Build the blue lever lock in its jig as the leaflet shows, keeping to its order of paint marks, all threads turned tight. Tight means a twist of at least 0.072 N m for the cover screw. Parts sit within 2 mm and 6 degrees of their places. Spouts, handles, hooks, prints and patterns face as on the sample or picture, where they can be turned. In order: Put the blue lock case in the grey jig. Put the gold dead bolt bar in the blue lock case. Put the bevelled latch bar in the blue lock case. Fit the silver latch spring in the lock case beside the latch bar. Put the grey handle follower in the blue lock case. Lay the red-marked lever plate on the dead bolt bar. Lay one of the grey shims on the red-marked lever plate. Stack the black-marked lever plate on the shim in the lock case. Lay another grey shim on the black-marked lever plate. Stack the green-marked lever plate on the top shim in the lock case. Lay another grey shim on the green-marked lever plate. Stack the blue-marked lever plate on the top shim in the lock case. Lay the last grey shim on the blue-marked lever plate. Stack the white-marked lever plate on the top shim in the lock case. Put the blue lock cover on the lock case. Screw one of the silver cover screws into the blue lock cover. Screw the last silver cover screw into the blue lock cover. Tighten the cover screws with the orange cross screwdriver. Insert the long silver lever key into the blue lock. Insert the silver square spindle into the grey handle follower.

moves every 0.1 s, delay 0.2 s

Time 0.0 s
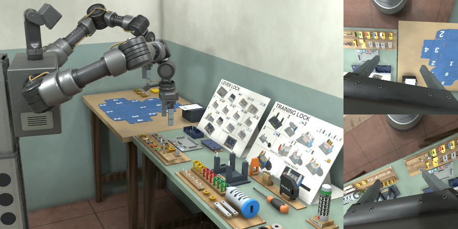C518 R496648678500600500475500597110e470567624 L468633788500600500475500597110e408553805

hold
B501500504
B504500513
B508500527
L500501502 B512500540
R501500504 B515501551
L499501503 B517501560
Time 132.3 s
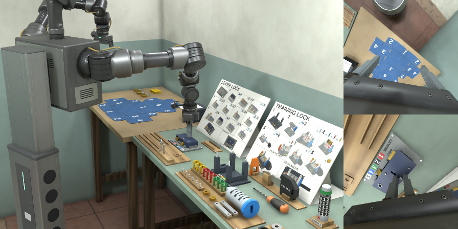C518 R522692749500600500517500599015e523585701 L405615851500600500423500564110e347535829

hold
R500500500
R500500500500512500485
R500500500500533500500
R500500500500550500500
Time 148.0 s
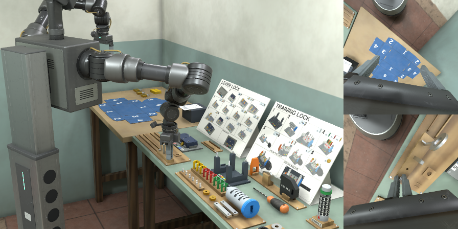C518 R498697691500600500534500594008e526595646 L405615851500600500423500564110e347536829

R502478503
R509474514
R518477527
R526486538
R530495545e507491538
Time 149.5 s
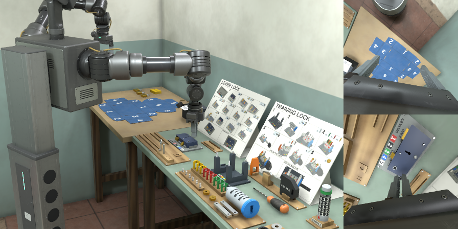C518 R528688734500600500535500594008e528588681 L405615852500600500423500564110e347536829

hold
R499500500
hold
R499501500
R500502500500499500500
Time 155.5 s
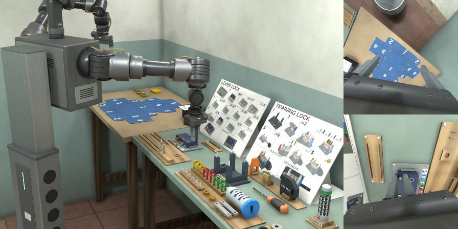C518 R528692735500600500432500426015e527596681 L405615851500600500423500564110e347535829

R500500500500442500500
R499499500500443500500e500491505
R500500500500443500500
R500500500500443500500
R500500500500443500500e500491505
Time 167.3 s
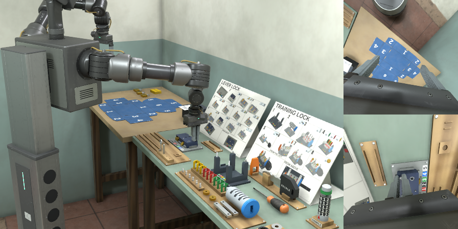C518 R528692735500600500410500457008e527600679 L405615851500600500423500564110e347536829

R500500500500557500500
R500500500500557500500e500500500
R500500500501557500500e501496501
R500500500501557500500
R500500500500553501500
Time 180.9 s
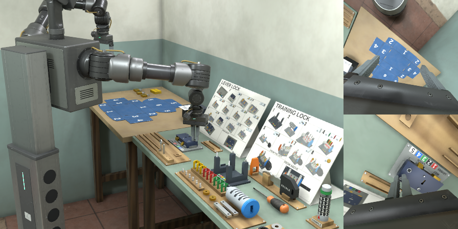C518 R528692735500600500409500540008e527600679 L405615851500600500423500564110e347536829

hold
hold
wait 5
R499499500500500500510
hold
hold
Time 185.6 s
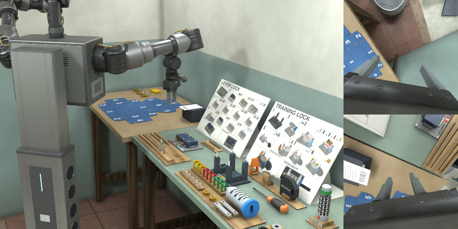C518 R497666807500600500456500410046e521575756 L334615855500600500403500522110e292536810

B507500568
R501500499 B506500562
B505500554
B504500546
R501499499 L501499499 B504500535
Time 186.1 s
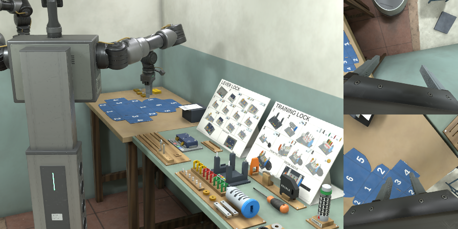C518 R465666839500600500482500402046e502575796 L295615842500600500400500496110e267536787

L502499500 B503500525
R502500499 B501500515
L503500501 B499500505
R502500499 B493500498
L501499499 B483500494
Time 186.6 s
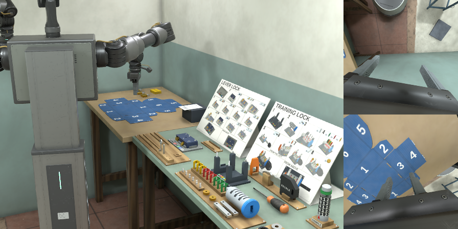C518 R448666851500600500494500400046e490575813 L279615833500600500401500483110e258536775

B473500491
B464501489
B455501487
B447501486
B442501486
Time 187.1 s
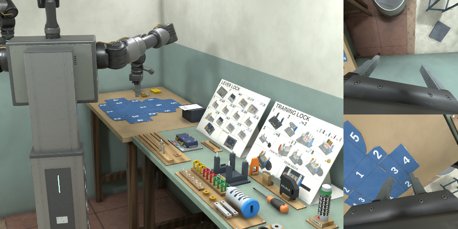C518 R453667839500600500492500400046e494575800 L284616825500600500401500485110e261536767

B438501484
B434501483
B431501482
B432501482
B434501482
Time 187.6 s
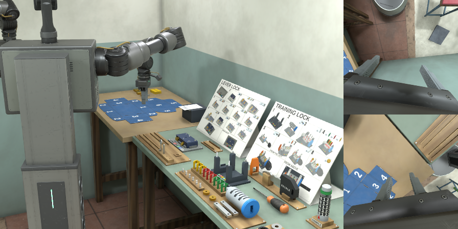C518 R465667802500600500486500401046e504575761 L295615798500600500400500491110e270536742

B436501483
B440501484
B446501486
B453501488
B460501491
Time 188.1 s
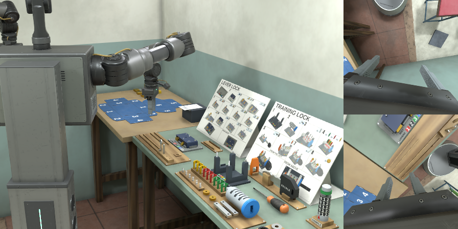C518 R476666760500600500479500402046e512575717 L307615768500600500400500498110e277536714

B469501493
B479500495
B489500498
B498500497
B505500490
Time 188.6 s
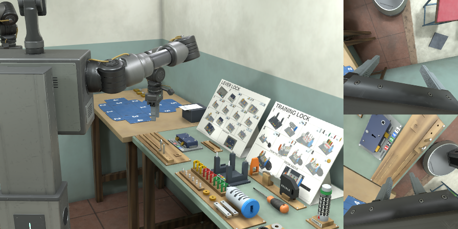C518 R481666737500600501476500403046e515575692 L312615750500600500400500501110e280536698

B510500479
R502501500 L502500501 B514500467
L503499500 B518500457
B522499448
R501501500 L502500501 B526499440
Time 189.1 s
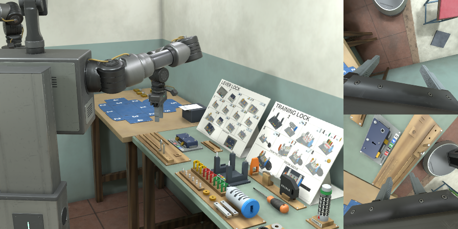C518 R487666735500600500471500404046e520575688 L319615757500600500400500507110e285536706

R501501500 B529499435
B532498429
L501500500 B534498422
R502500499 B534497421
B535497419
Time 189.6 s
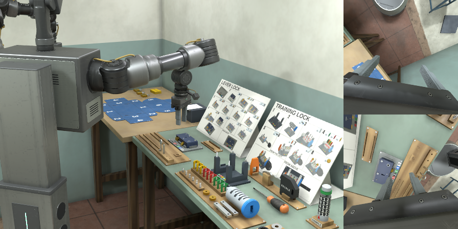C518 R515666722500600500450500413046e536575669 L356615782500600500404500529110e311536740

L501499499 B536497420
B535497423
B533497426
B532498430
R500500499 B529498438
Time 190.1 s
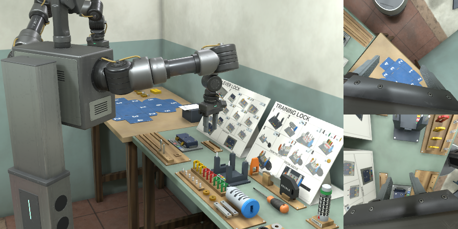C518 R546666696500600500427500432046e550575640 L412615801500600500417500556110e357536774

B526498443
B522498451
R499499500 L498499499 B518499461
L497499500 B513499472
R498499501 B509499481
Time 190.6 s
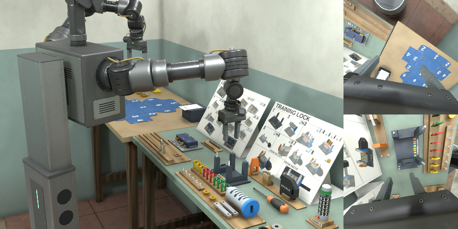C518 R564667671500600500413500451046e554575615 L459615804500600500433500574110e398536790

L497500501 B504499491
R499499502 L497500501
hold
hold
hold
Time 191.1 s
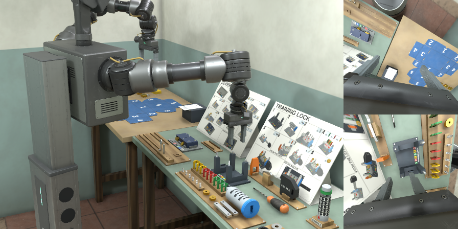C518 R568667664500600500410500456046e555575609 L470615803500600500437500578110e409536793

hold
R505501489 B500500500
R510501476
R516502462
R520504452
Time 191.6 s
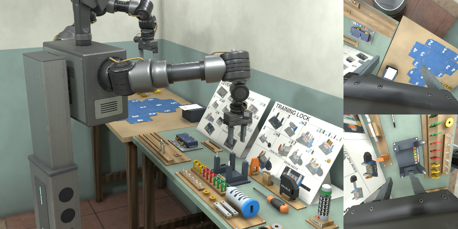C518 R568667663500600500410500456046e555575608 L470615803500600500437500578110e408536793

R523505447500501500500
R523504447e490503464
R523504448e490503469
R522504449e490504472
R522504448e490503475
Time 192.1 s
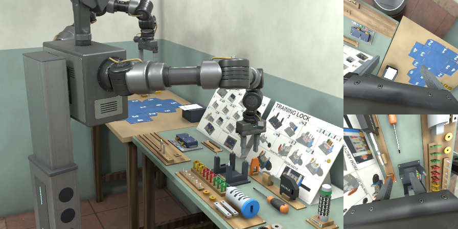C518 R578668639500600501410500457046e551578590 L470615803500600500437500578110e408536793

R522504448e490505476
R522506448499501499500e492506482
R522509449
R522516452
R520523455
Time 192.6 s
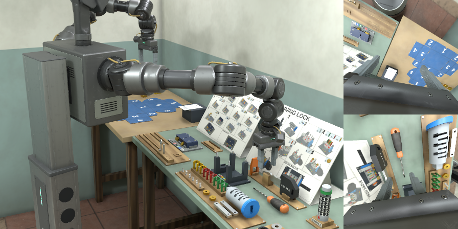C518 R590671613500600500409500457046e546580577 L469615803500600500437500578110e408536793

R517528462
R514528470e503520505
R510523479e503519505
R506516486e502515503
R504507494e501506503
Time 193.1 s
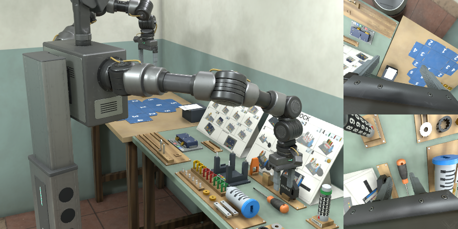C518 R600682591500600500409500458046e546587576 L469615803500600500437500578110e408536793

hold
R500499501
R499500500
hold
hold
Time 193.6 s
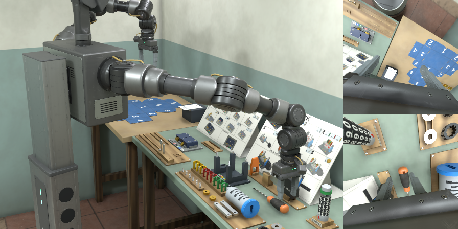C518 R602687588500600500409500458046e547591578 L469615803500600500437500578110e408536793

hold
hold
R500500501
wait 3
R497508502
R494516504500501500500
R493522505
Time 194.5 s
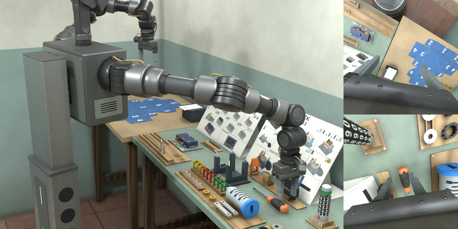C518 R602687588500600500409500458046e547591578 L469615803500600500437500578110e408536793

R493523505501501500500
R495522503
R497519501
R499514501500500500500
R500510500
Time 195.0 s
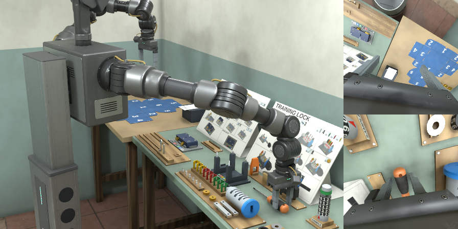C518 R599698590500600500409500459046e547596578 L469615803500600500437500578110e408536793

hold
R500501500
hold
R500500500500500500460
R500500500500500500460
R500500500500500500460
R499500500500500500460
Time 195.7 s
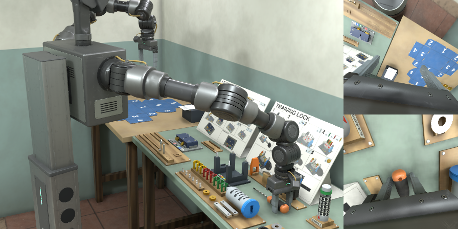C518 R599702590500600500409500459046e547598580 L469615803500600500437500578110e408536793

R499499500500500500490
R500500500500500500490
R500500500500500500490
hold
hold
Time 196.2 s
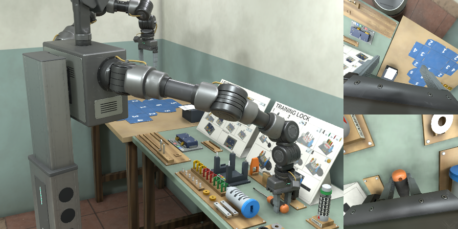C518 R599702590500600500409500459033e547598580 L469615803500600500437500578110e408536793

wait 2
R500488500
R500475500
R500463500
R499456500
R499453502
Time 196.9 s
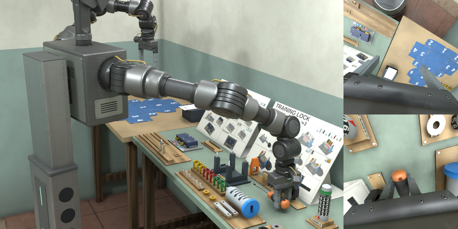C518 R599695590500600500409500459033e547596578 L470615803500600500437500578110e408536793

R498453505500498501500
R494458517500494501500
R488467532500489500500e499483500 Le499500500
R484480544500485500500
R481492549500483500500
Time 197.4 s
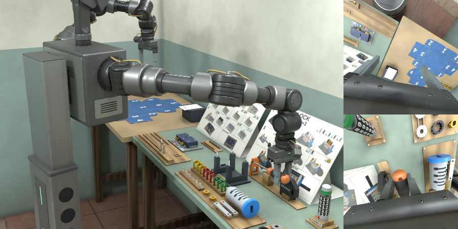C518 R597673595500600500411500454033e544586572 L470615803500600500437500578110e408536793

R480499552500482501500
R480500552500481501500
R481500552501481501500
R480500551501482500500e510494524
R480499551501482500500
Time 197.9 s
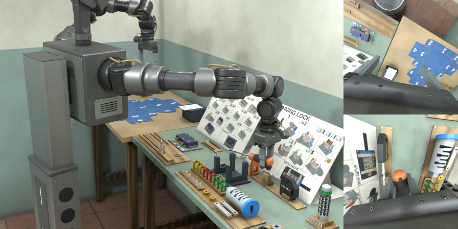C518 R587669620500600499430500428033e547582578 L470615803500600500437500578110e408536793

R480498552500482500500
R480499552500481501500
R481500552500481501500
R481500552501482500500
R481500551501482500500e507496540
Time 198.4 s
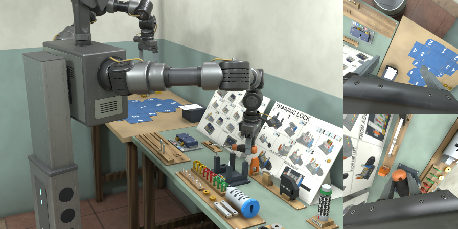C518 R577669647500600500457500410033e552580594 L469615803500600500437500578110e408536793

R481499551500482500500e505494545
R482500552500481500500e503496548
R483501553500481500500e501499547
R484501553501481501500e498498549
R485502552501481501500e496501548
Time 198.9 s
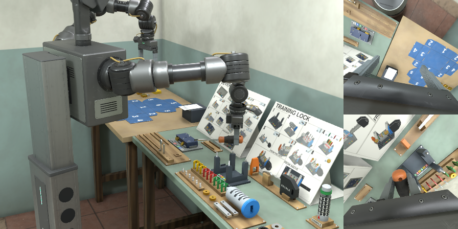C518 R567670674500600500490500401033e555578616 L469615803500600500437500578110e408536793

R485502551500481500500e493502550
R486502551500482500500e490501550
R487503550500482500500e487499549
R488503545501483500500
R490502539501486500500
